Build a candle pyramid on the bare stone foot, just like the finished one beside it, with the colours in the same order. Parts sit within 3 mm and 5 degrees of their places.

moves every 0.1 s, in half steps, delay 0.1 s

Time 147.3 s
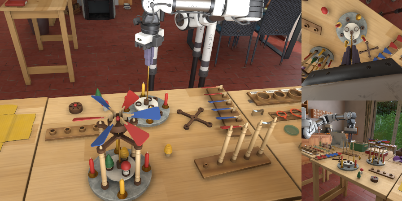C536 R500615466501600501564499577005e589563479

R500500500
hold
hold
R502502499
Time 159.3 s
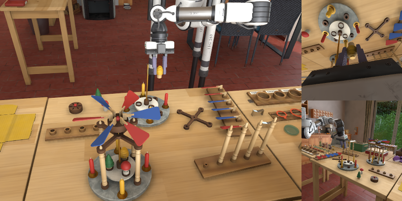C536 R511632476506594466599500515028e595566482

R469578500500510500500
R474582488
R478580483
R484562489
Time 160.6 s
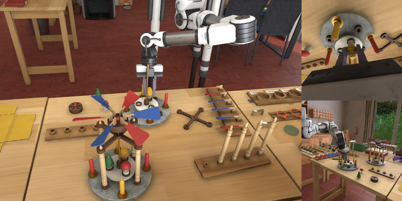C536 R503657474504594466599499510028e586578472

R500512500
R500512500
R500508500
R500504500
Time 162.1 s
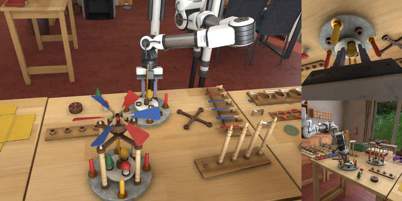C536 R503658475504594466599499510038e585579472

R499454510
R499452510
R486460509501496502500
R470470509501490502507
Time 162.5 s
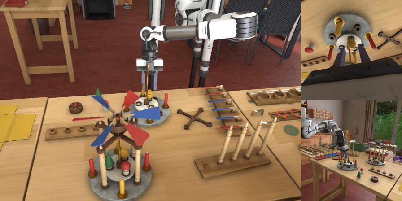C536 R502649477504594466599500511038e585573473

R444482512503480501500
R421490517504470502500
R407496518504460502500
R405500517504454502500e374516473
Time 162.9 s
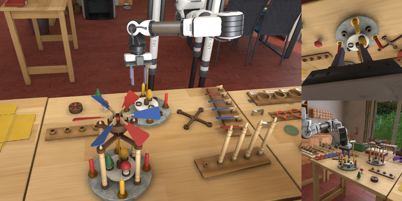C536 R486646480510595470595500532045e564573467

R405504517504448502500
R405506517503446501500
R404506516502446499500
R404506516500446500500
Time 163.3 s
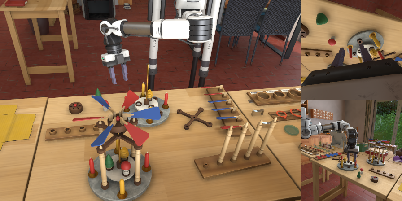C536 R466647484521595478574499567045e537576465

R405508517499450498500
R405508517498456497500
R414510514496464498500
R429510511497474499500e425494531
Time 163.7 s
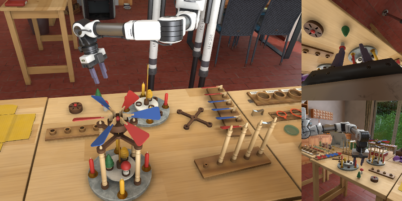C536 R445649487530594485548499588045e514580470

R453514508498484501500e449488525
R472514504
R488510500
R497504499500500500500
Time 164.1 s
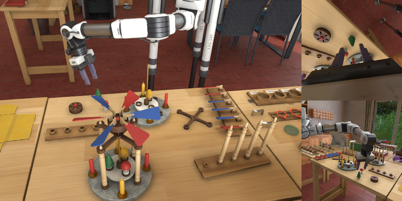C536 R438652488531594486541500591045e507579473

hold
R500500500
R500502500
R505514497
R512532497
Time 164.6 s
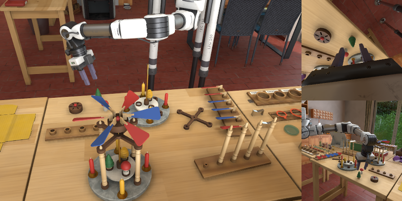C536 R438652488531594486541500591045e507580473

R516544495499500498500
R517548494
R517546494
R517544494
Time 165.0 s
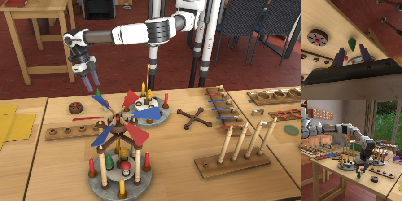C536 R442662487532594486541500591045e508584472

R515540493
R510534494
R507524496
R506514498498500501480
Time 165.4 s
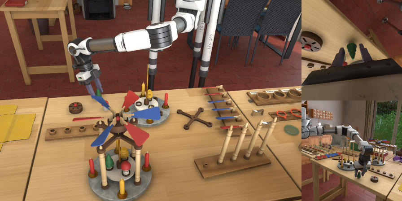C536 R445670486532594486541500591045e510588471

R502506499
R500504500500500500500
hold
hold
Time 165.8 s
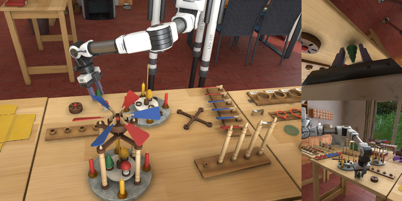C536 R445671486532594486541500591031e510588470

hold
hold
R500500500500500500494
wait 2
R509488499
R519476497
R542470495500498500500
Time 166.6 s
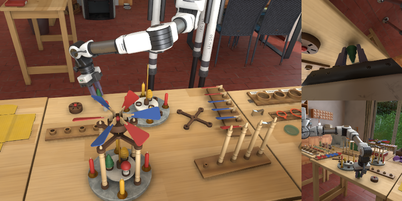C536 R446670486531594485541500591030e512586470

R565470494500496500500
R583468493500494500500
R590466493502492499500
R592466489502492499500
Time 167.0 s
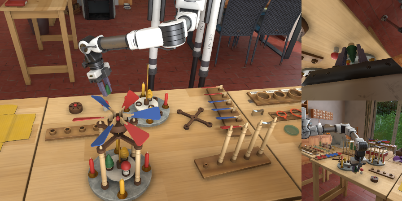C536 R461663484531594486538501592030e528580466

R592468485500492500500
R588472478500492500500
R581476470502492499500
R564482462502494499500
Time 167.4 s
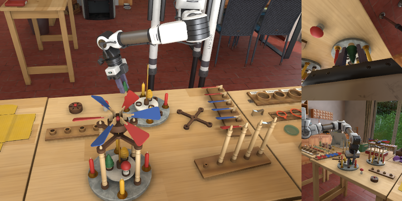C536 R480656480531594489533500595030e549573465

R549490455499496498500
R535498447499496498500
R527504445500496500500
R517512459
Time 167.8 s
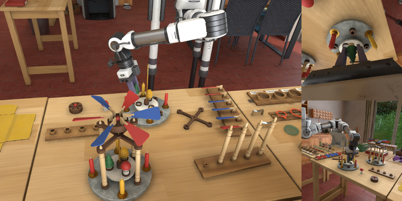C536 R490654470532594490529500596030e559572466

R509516477
R504512491
hold
hold
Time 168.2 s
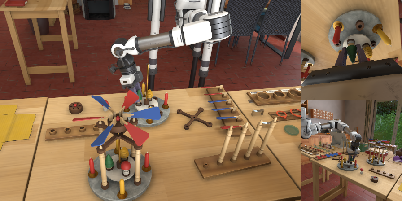C536 R492657466532594490529500596030e560573466

hold
R500500500
R500504500501500502500
R502506499502500503500
R502508499
R500508500
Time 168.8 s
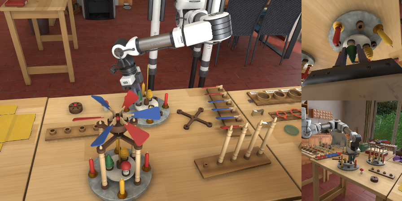C536 R493658465531595491529500596030e561574466

R498510501
R500510500
R500508500
R500506500
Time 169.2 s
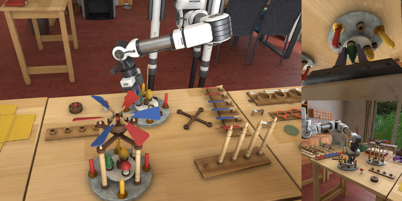C536 R492660465531595491529500596030e561575465

hold
hold
hold
hold
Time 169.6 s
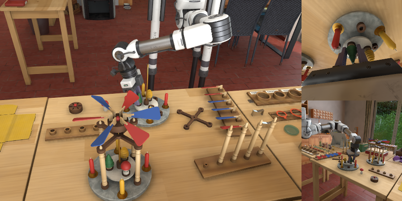C536 R492660465531595491529500596030e561575465

R500500500500500500510
hold
hold
hold
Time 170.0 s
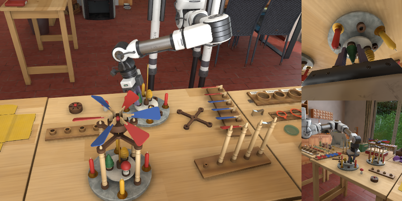C536 R492660465531595491529500596040e561575465

R498490501
R497474502
R495460503
R492456503
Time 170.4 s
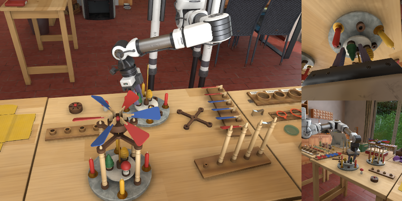C536 R492657466531595491529500596040e561573466

R492456503
R492456503
R481466500500494500500
R463482497501482502500
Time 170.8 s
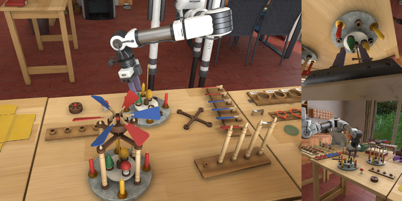C536 R490647466531595491528500596040e559568467

R439496496500460504506
R414504495502434506500
R400508495502416503500
R395512495502408499500
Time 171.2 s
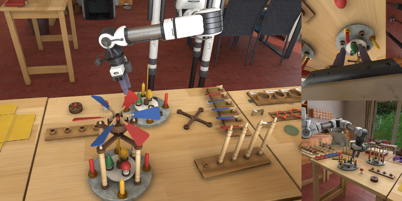C536 R475646465529596503491499600041e544572465

R402518495502416496500
R414524495503430493500
R439530496501450494500
R466532498501474497500
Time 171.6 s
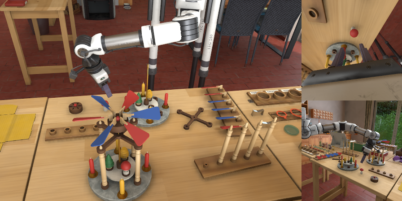C536 R455651464526594521437500578046e527579466

R487524499500490500500
R496512500
hold
hold
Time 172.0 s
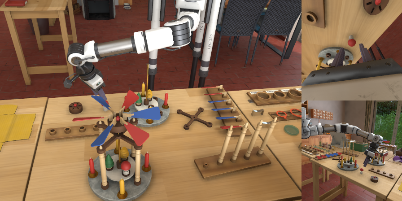C536 R452655464525594523431500573046e525581466

hold
R504516502
R509532506
R511542510
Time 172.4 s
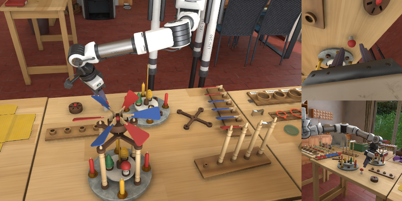C536 R453658465525594523432500573046e526583466

R512542511
R511538510
R509532506
R506522506
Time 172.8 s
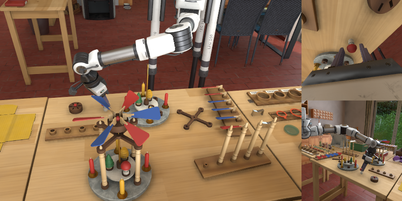C536 R455667467525594523432500573046e527587465

R503514505499500498479
hold
R500504500500500500500
hold
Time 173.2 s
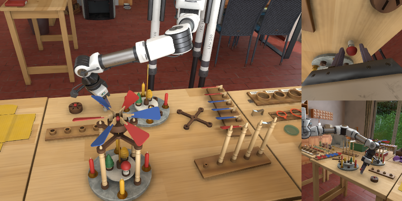C536 R456669468526594523432501573046e527587465

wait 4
R500500500500500500494
hold
hold
R501476502500496500500
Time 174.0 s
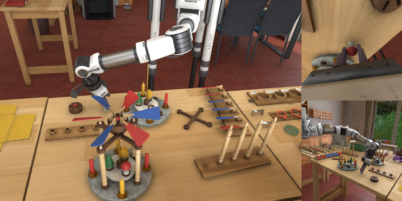C536 R456669467526594523432501573030e527588465

R501450502498492501500
R502422499497482502500
R505406497497474502500
R513404494498470501500
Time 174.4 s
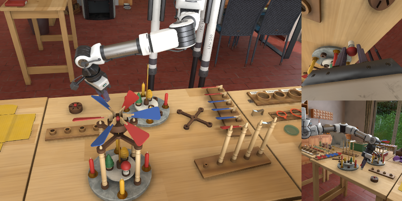C536 R456653467521595524423501564030e532579465

R519412493498468501500
R528424487497468502500
R537438484498468501500
R546452478498468501500
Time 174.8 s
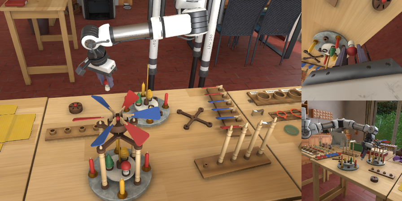C536 R462636464514596526410501543030e543569466

R552466474498468501500
R562480471501466502500
R574492468501462502500e582498507
R584504468501458502500e596522506
